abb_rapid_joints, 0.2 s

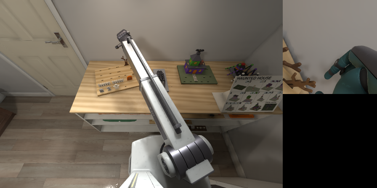R joints -23 95 291 -26 -62 5, 879 260 203, 8 -39 -92, 96 26 -2, 8, tips 21 26 122, 21 69 123, 6 29 74, -8 26 70, -17 29 63. Torso joints 613. Base. Head 0 57. Camera 24 172 799, 54 0 -84, 0 -100 0
MoveAbsJ [-22.6,94.7,290.9,-26.4,-61.6,4.9], vmax, fine, tool0;
g_MoveTo 7.6;
Set_thumb [21.5,26.3,122.2];
Set_index [20.8,68.9,123.2];
Set_middle [5.5,28.8,73.6];
Set_ring [-8.1,26.1,70.2];
Set_little [-17.5,28.8,63.1];
Set_torso [613.2];
Set_base [0.0,0.0,0.0];
Set_head [0.0,57.3];

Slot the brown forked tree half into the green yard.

MoveAbsJ [-25.9,92.7,307.1,-30.3,-60.0,8.1], vmax, fine, tool0;
g_MoveTo 7.7;
Set_thumb [21.9,26.3,122.0];
Set_index [20.8,69.2,122.3];
Set_ring [-8.4,25.6,68.5];
Set_little [-16.7,29.5,64.4];
Set_base [0.0,0.1,0.0];
